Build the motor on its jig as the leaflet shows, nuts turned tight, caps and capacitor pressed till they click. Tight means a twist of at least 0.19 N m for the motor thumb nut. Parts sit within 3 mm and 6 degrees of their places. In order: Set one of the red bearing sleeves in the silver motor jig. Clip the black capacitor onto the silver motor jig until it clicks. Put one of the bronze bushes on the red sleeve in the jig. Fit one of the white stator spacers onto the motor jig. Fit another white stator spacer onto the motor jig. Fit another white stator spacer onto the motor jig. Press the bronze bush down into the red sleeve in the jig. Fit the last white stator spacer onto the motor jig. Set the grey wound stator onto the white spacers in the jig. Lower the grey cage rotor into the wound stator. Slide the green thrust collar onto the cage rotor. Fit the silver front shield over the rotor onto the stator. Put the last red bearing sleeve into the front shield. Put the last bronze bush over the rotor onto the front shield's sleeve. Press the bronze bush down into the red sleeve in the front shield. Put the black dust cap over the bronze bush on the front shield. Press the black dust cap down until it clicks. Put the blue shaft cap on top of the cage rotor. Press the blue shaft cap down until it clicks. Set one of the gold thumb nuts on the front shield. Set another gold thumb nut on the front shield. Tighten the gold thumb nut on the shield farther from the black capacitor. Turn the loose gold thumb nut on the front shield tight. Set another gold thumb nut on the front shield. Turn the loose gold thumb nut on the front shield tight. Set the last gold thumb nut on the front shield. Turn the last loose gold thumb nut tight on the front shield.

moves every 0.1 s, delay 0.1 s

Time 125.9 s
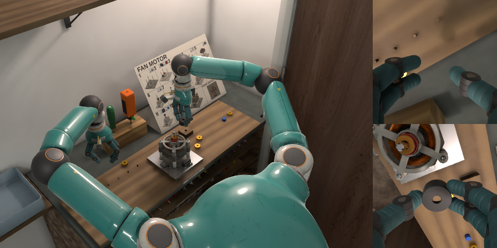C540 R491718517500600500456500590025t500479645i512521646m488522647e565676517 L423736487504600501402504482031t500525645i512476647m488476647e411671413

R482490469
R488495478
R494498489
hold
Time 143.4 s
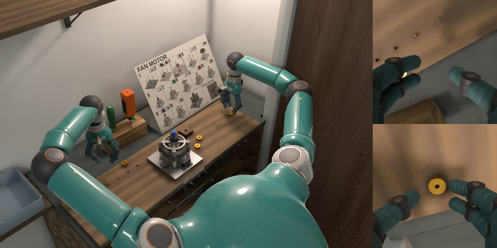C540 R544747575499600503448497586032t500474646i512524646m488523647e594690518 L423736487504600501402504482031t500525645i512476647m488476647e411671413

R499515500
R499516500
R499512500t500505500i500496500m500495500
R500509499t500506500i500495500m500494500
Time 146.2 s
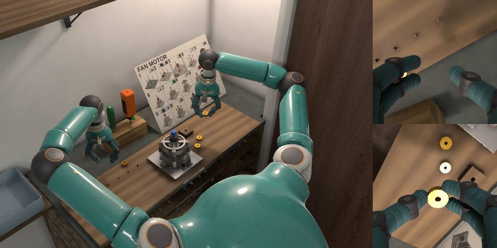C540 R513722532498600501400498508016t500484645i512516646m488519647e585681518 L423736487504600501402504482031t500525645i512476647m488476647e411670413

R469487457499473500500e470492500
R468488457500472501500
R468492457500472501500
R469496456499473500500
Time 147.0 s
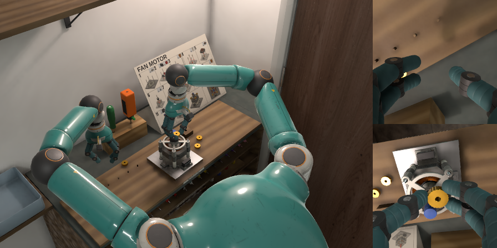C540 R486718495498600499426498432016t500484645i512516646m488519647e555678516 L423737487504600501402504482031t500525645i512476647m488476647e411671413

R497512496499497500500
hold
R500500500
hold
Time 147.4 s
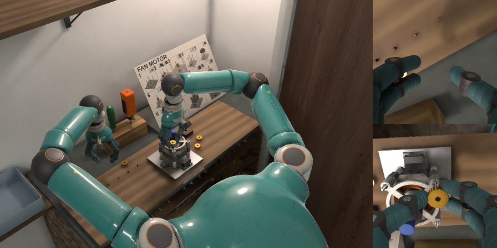C540 R484722493498600498429497429016t500484645i512516646m488519647e554680516 L423736487504600501402504482031t500525645i512476647m488476647e411671413

hold
R501504501501500501500
R502508501
R502509501501500502500
R502509501501500502500
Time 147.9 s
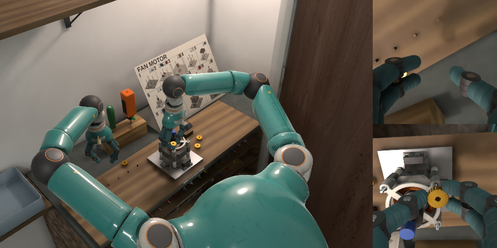C540 R485724493496600499429497429016t500484645i512516646m488519647e556681517 L423736487504600501402504482031t500525645i512476647m488476647e411671413

R501509500
R500509500
R500507500
R500505500500503500500
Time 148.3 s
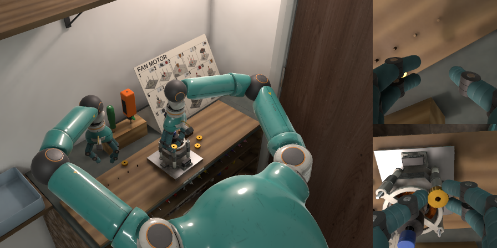C540 R485727493495600500429497429016t500484645i512516646m488519647e557683518 L423736487504600501402504482031t500525645i512476647m488476647e411671413

R500503499500519500500
R500501499500537500500
R500501498501546500500
R500501498501544500500t500508497i500495499m500492497e499492498
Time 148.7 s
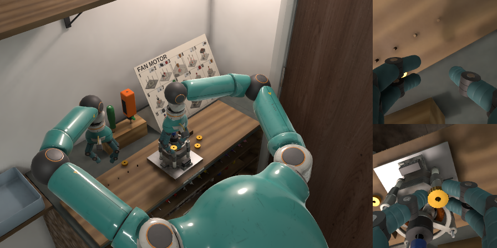C540 R485728493496600501409496459016t500484645i512516646m488519647e557683518 L423736487504600501402504482031t500525645i512476647m488476647e411671413

R500500499500528500500
Rt500509497i500494499m500491497
hold
R500501500500500500500
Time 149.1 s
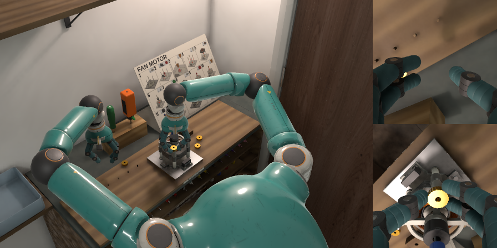C540 R485728492496600503400497491016t500485645i512516646m488519647e556681517 L423736487504600501402504482031t500525645i512476647m488476647e411671413

Rt500506498i500496499m500493498 L501501501
R500500500t500502499i500499499m500498499 L508506508
Rt500499500i500501500m500501500 L517513517
R500499501t500498500i500502500m500502500 L524518524
Rt500497500i500503500m500503500 L526520526500500501500
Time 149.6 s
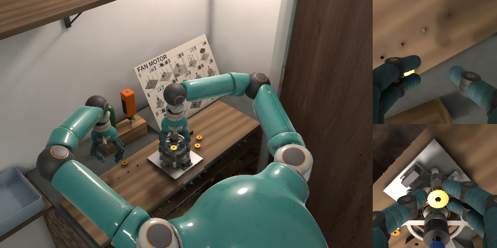C540 R485728492496600503400497491018t500483646i512517646m488520647e556681517 L427740492504600500402504482031t500525645i512476647m488476647e413672417

R500499500t500497500i500504500m500504500 L522517522
R500498500t500497500m500502500 L516512515
R500493500m500499500 L508506508
R501487500500498500500t500497500
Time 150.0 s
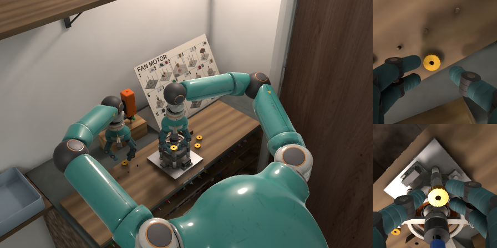C540 R485728493496600503400497491025t500480646i512520646m488524647e556680517 L436746500503600500402503482031t500525645i512476647m488476647e419676427

R506487503499488501500
R511492507499475502500
R517497510498463502500
R520500511498455503500e528510506
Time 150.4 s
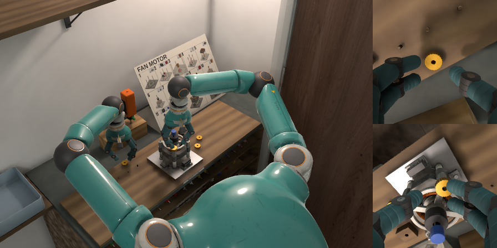C540 R488723494494600501406495466027t500478646i512521646m488522647e559680517 L436747500503600500402503482031t500525645i512476647m488476647e420676428

R521504512498452504500e531510505
R521506512499452505500e532512505
R521507512500452506500e531513503
R521507513501452508500
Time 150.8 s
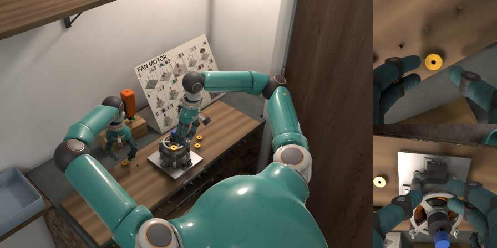C540 R498725500489599492458488410027t500477646i512521646m488522647e575686520 L436746500503600501402503482031t500525645i512476647m488476647e419677428

R521510513501452508500
R522511512502451509500
R522514512502452509500
R521517512503453510500e530512495
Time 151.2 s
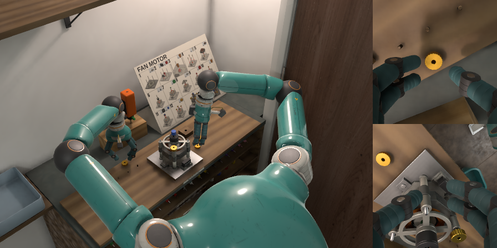C540 R506729504484598486519489402027t500477646i512521646m488522647e585691520 L436746500503600501402503482031t500525645i512476647m488476647e419677428

R518523511503458510500e528510494
R514527508503466509500
R505528501502480505500
R495525494501493502500
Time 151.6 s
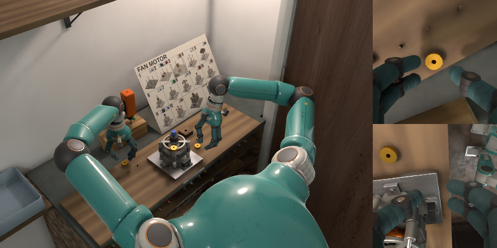C540 R513739508481596480569499427027t500477646i512521646m488522647e597696518 L436746500503600501402503482031t500525645i512476647m488476647e420676428

R489521489
R489516489
R493509493
hold
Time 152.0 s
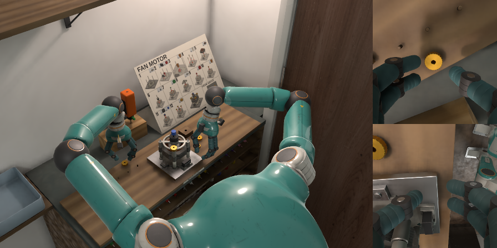C540 R509747504480596480570500429027t500477646i512521646m488522647e594701519 L436747500503600500402503482031t500525645i512476647m488476647e420676428

hold
hold
R499507501 L499507500
R499514502 L499514500
R499517501 L499516500
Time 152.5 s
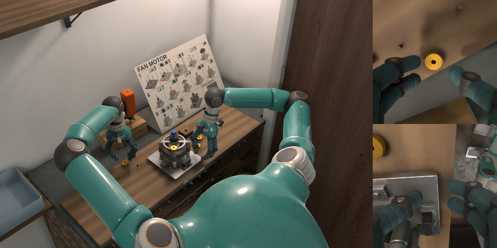C540 R509748504480596481570500429027t500477646i512521646m488522647e594702519 L436747500503600501402503482031t500525645i512476647m488476647e419677428

R500514501 L500513500t500496500i500504500m500504500
R501512499500499499500 L500509501i500505500m500505500
L500507501t500496500i500505500
Rt500496502 Lt500496500i500505500m500505500
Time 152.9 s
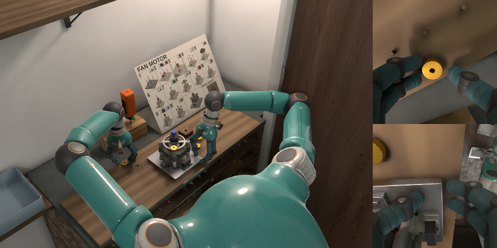C540 R508752505479596482570502429024t500480644i512521646m488522647e594704518 L436753500503600501402503482026t500522645i512479647m488479647e419680429

L500502500t500496500i500505500m500505500
Rt500495503 Lt500496500i500505500m500505500
Rt500495503 Lt500500501i500501500m500501500
Rt500494503 Lt500496499i500503499m500502499
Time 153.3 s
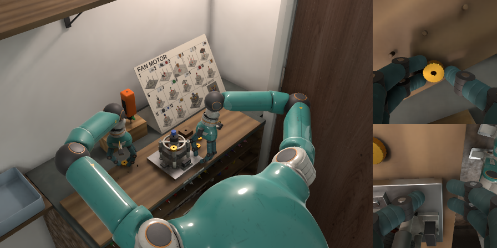C540 R508752505479596482571503429024t500480644i512521646m488522647e595704518 L436754500503600501402503482019t500519646i512483647m488483647e419680429

L499501501t500492497i500505498m500505498
Rt500494504 Lt500490495i500507497m500507497
Rt500493504 Lt500491496i500507497
Lt500490497i500509497m500508498
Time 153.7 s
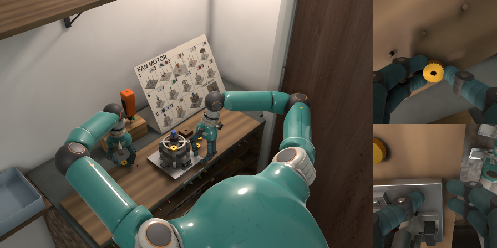C540 R508752505479596482571503429024t500480644i512521646m488522647e595704518 L435754500503600501402503482017t500518645i512484647m488484646e419680429

Rt500492504 Lm500507498
L500500502
Rt500491503
Rt500491503
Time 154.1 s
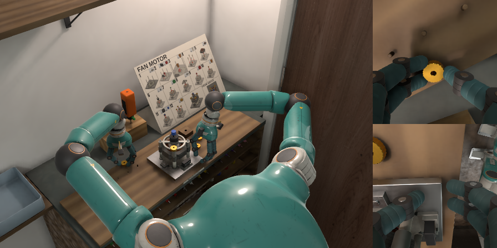C540 R508751505478596482571503429025t500480645i512521646m488522647e595703518 L436754500503600501402503482016t500517645i512484647m488484646e419680429

hold
Rt500491503
Rt500490503
L501494501500502500500
L504484502500505500500
Rt500489503 L512473504500513500500
